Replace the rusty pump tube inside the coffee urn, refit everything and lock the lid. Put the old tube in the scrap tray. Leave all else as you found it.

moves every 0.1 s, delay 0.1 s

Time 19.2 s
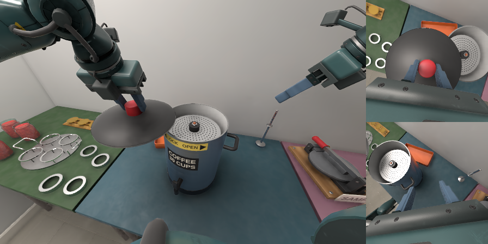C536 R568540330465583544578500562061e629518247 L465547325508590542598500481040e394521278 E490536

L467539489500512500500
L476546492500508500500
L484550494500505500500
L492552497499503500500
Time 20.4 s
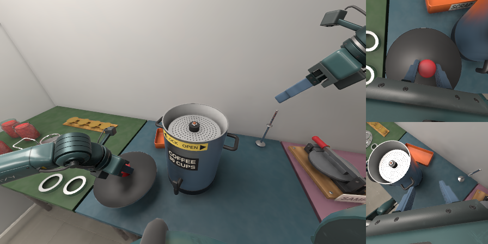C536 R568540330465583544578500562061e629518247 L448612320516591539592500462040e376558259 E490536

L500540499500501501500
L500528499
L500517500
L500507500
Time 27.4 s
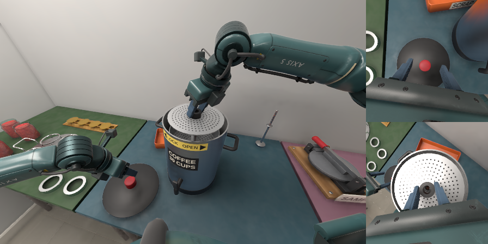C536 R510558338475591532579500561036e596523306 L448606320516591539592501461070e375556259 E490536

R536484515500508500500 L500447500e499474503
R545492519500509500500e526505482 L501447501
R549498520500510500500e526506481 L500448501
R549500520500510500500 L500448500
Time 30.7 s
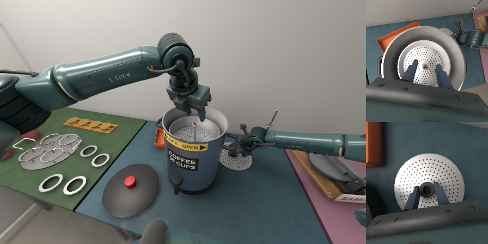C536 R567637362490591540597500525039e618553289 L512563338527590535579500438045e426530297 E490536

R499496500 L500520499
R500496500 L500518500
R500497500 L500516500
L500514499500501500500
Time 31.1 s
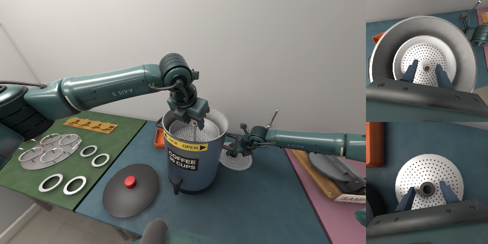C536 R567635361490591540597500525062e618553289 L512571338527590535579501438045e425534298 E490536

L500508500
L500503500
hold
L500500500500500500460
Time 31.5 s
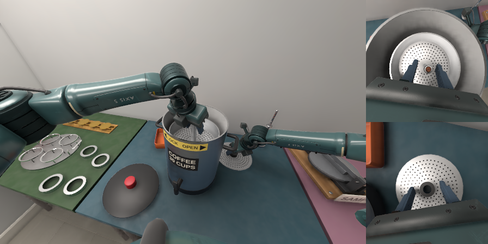C536 R567635361490591540597500525062e618553289 L512575338527590535578501438045e425536298 E490536

L500500500500500500460
L500500500500500500460
L500500500500500500467
hold
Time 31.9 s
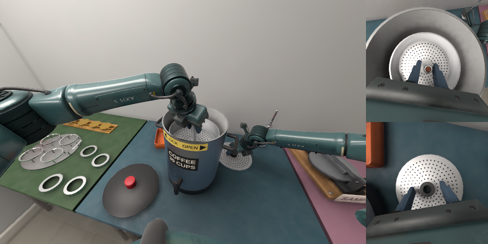C536 R567635361490591540597500525062e618553289 L512575338527590535578501438020e425536298 E490536

hold
hold
hold
R500490500 L500490500
R500479500 L500479500
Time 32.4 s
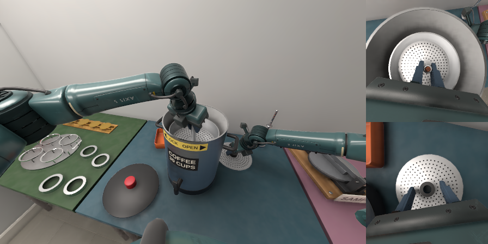C536 R567635361490591540597500525062e618553289 L512575338527590535578501438018e425536298 E490536

R500464500 L500468500
R500454500e506483494 L500462500
R500447500 L500458500e505476496
R500445500 L500457500
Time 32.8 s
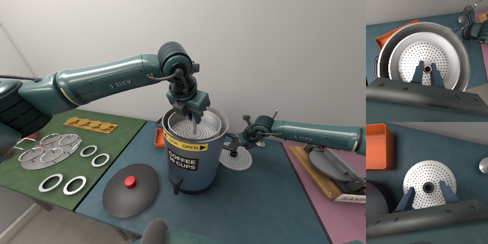C536 R567621362490591540597500525062e620548286 L511563338527590535578501438018e426530297 E490536

R500444500 L498457501500499499500
R500445500 L493460502500498500500
R500445500 L478469506500497500500
R500444500 L462480510501495500500
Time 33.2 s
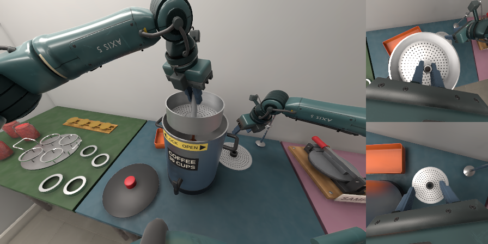C536 R567594362489591540597500525062e622541283 L509543338527590535579501439018e427519294 E490536

R499444500 L450491513500493499500
R496445500500499500497 L446497513500492500500
R491447497500498500497 L445500514500491500500
R484449494500496500500e490481510 L446500514500491500500
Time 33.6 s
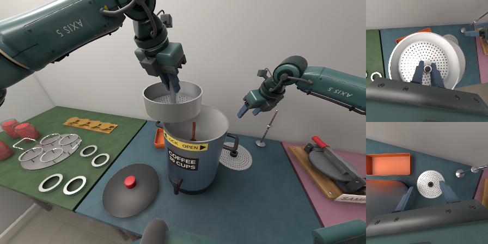C536 R566573361489591540597500526062e621537284 L491540343524589538584500446018e416520291 E490536

R472456489500492500500 L446500514500492500500
R462466485500490500493 L446500513500492501500
R454479482500488500500 L447500513500492501500
R449488481500486500496 L450500512500493500500
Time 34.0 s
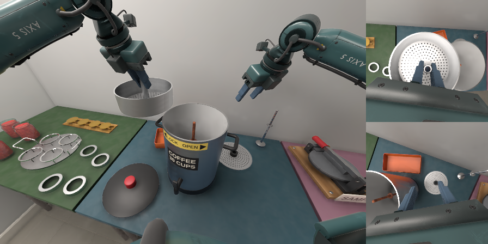C536 R555554357485591539593500536052e617529289 L468539349519589541590500457018e403522286 E490536

R446496480500485500500 L461500510500495500500
R446500479500486500496e480489517 L474500507500496500500
R447501479500486500500e478488517 L487500503
R448500479500486501496
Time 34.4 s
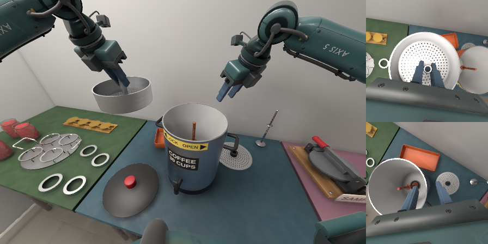C536 R533551348478591535584499554044e609525297 L451539353516589542594500465018e396524281 E490536

R450505480500486501500 L500499500
R456511482500488501500
R472517488500492500500
R489518495
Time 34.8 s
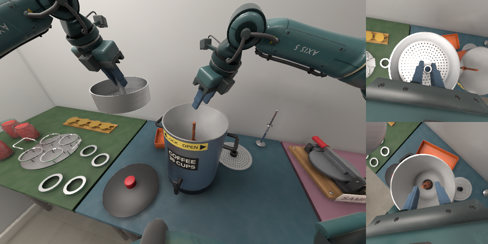C536 R510554339471591530571500571040e597523305 L450540354515589542594500465018e396524281 E490536

R498513499
hold
hold
hold
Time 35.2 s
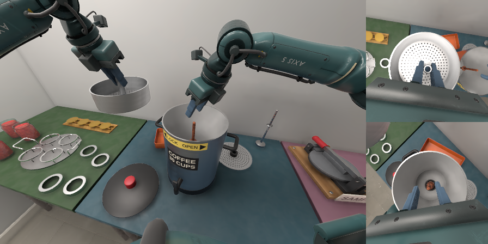C536 R509559338470591529570500572040e597524306 L450539354515589542594500465018e396524281 E490536

R501509500
R501518499
R501524498
R500524499e504508500
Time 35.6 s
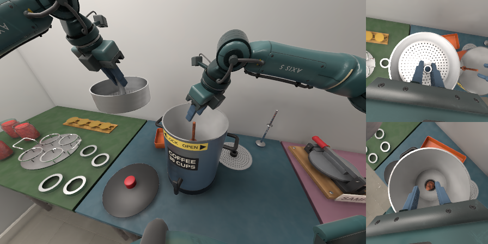C536 R509564338470591529570500572040e597526306 L450539354515589542594500465018e396524281 E490536

R500523499e503507500
R500521499e503506500
R500519500
R500516500
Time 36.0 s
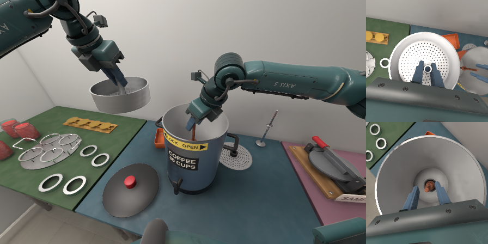C536 R509573338470591529570500571040e599529306 L450540354515589542594500465018e396524281 E490536

R500509500
hold
hold
R500500500500500500460
hold
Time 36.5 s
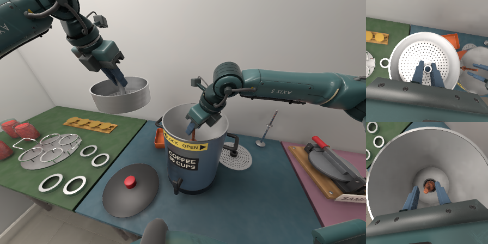C536 R509577338470591529570500571040e599531306 L450540354515589542594500465018e396524281 E490536

hold
hold
hold
hold
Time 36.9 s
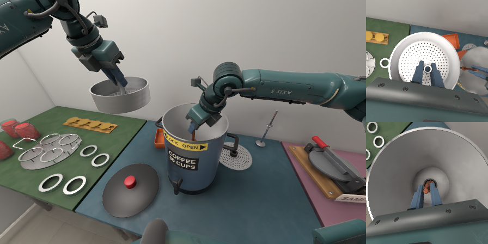C536 R509577338470591529570500571010e599531306 L450540354515589542594500465018e396524281 E490536

hold
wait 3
R500497500
R500493500
R500489500
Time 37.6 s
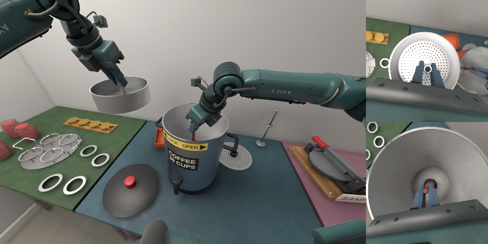C536 R509576338470591529570500571009e599531306 L450540354515589542594500465018e396524281 E490536

R500488500
R500489500
R500492499
R500495500
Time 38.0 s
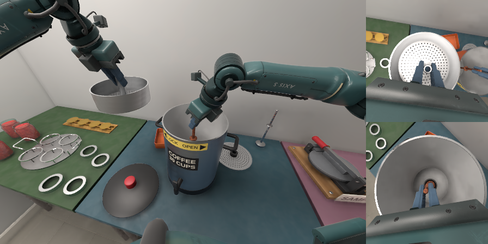C536 R509572338470591529570500571009e598529306 L450540354515589542594500465018e396524281 E490536

hold
hold
R501500499
R501498499
R500490499
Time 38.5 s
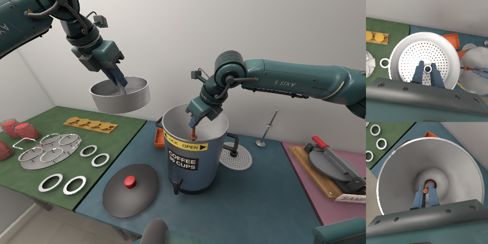C536 R509571338470591529570500571009e598529306 L450540354515589542594500465018e396524281 E490536

R500480500
R499466500
R500454500
R500448500
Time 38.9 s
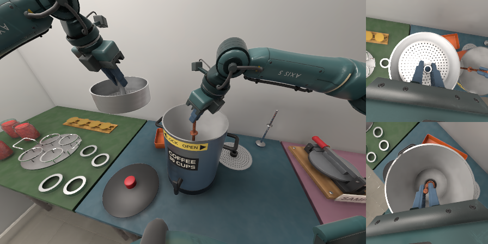C536 R509561338471591529570500571009e597524305 L450540354515589542594500465018e396524281 E490536

R500446500e492476496
R500445500e490474495
R499445499
R499445500
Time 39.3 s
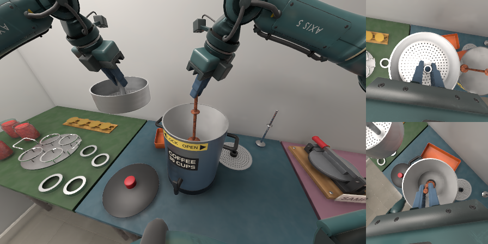C536 R509540338471591529570500572009e594516304 L450540354515589542594500465018e396524281 E490536

R500445501501499501500
R499446506501497503500
R498451512502495505500
R497466521503491508500
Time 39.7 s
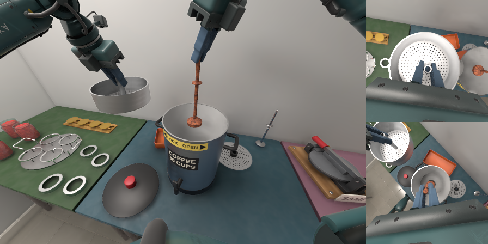C536 R509514340467590529568501574009e585505303 L450539354515589542594500465018e396524281 E490536

R496482528505488511500
R496495532505487512500
R497500532505487512500
R496501531504486512500
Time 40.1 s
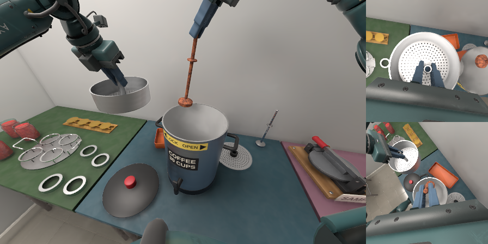C536 R507507351449582527553505584009e585510306 L450539354515589542594500465018e396524281 E490536

R496501531504486512500
R496501531505486512500
R496501530505486512500
R496502529505486512500
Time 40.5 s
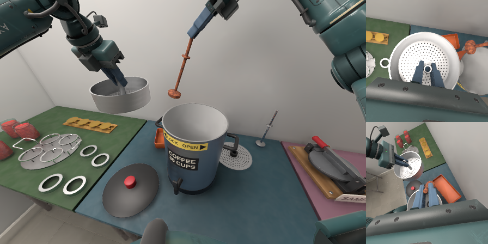C536 R506507363433571521536507593009e583516310 L450540354515589542594500465018e396524281 E490536

R496503529505486513500
R497509530505487513500
R498517529505487512500
R498529526504488511500
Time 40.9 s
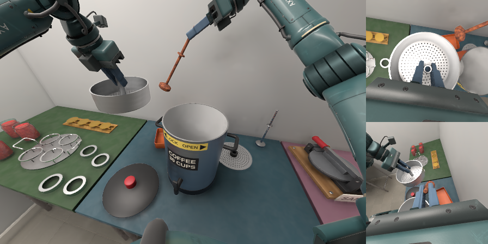C536 R504510378416554508513505599009e572523316 L450539354515589542594500465018e396524281 E490536

R498540522504489509500
R499549516503492506500
R499552509502496504500
R501553504
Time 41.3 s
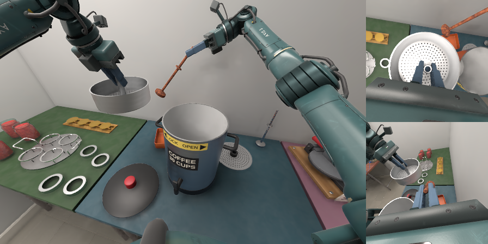C536 R503525385410544499499501600009e567530318 L450540354515589542594500465018e396524281 E490536

R502553501500499501500
R501554500
R500554500
R500554499
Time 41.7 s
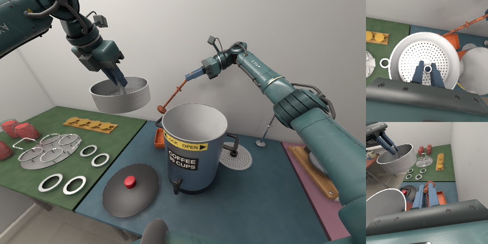C536 R503549387410543498498500600009e573546318 L450539354516589542594500465018e396524281 E490536

R500553499
R500552499
R501549500
R501538500
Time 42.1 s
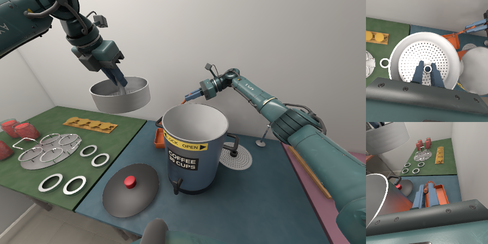C536 R503572386410543498497500600009e576558317 L450540354515589542594500465018e396524281 E490536

R500526500
R499512499
R500504499
R500499500500500501500
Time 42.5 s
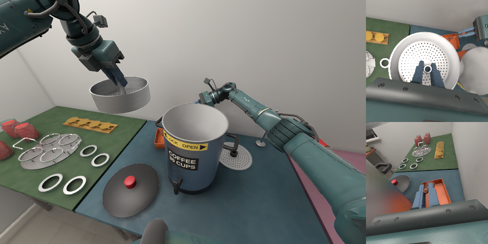C536 R504584386410543497497500600009e575564316 L450540354515589542594500465018e396524281 E490536

hold
hold
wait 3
R500499499
hold
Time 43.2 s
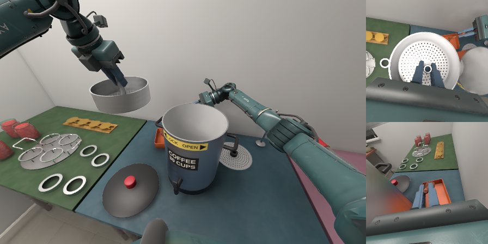C536 R503584387410543497497500600009e575564316 L450540354515589542594500465018e396524281 E490536

hold
hold
R500507500500500501506
R500514500
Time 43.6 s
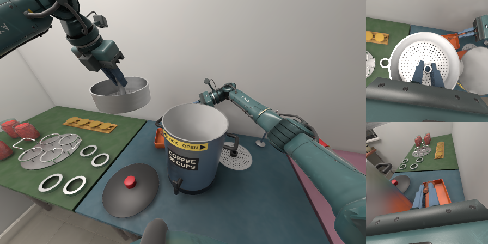C536 R504584386410543498497500600009e575564316 L450540354515589542594500465018e396524281 E490536

R500519500
R501519500500500500500
R503520499500500499500
R506520498501500497500
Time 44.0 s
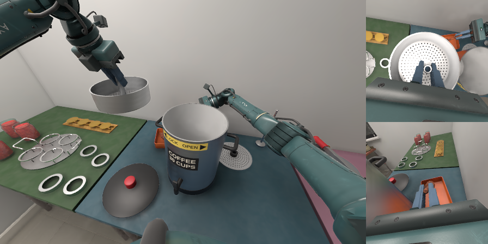C536 R504591386409542498497500600010e573567315 L450540354515589542594500465018e396524281 E490536

R514521498502500492500
R521526498503500486506
R522533497503500482500e515496497
R520537498503501481500
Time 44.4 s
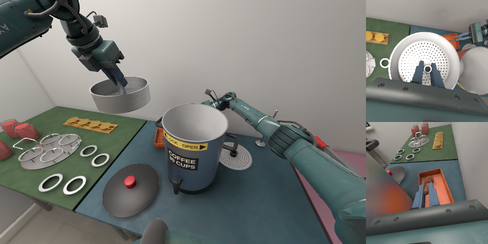C536 R510600386415553500498497600010e578567314 L450539354515589542594500465018e396524281 E490536

R517538499504501481500
R514538499504501481500
R512539500503501481500
R511538501503501482500
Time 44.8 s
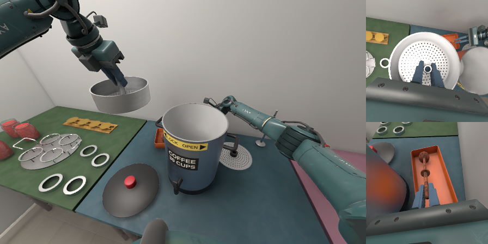C536 R516614386429571505498492600010e581568313 L450540354515589542594500465018e396524281 E490536

R508535503503501483500
R506530503503501485500
R505522503502501489500
R505517502502501492500
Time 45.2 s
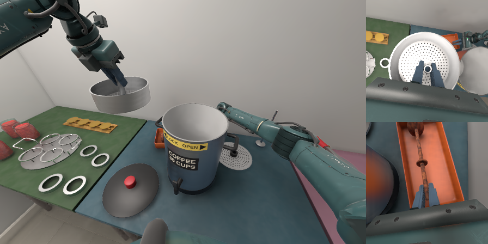C536 R521630386449586509498488599010e577569314 L450540354515589542594500465018e396524281 E490536

R504515502501500493500
R503514502501501494511
R502508501501500496500
hold
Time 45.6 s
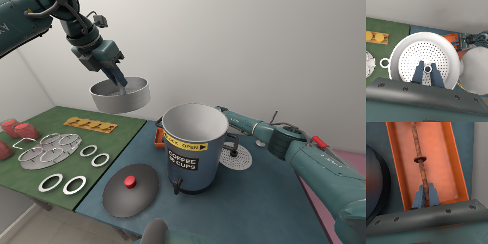C536 R522636387456589511498486599015e575569314 L450539354515589542594500465018e396524281 E490536

hold
hold
hold
hold
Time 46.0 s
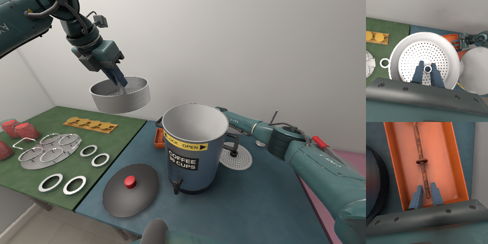C536 R522636387458590512497486599021e575569314 L450540354515589542594500465018e396524281 E490536

hold
R500492499
R501482499500501500500
R504467501500503500500
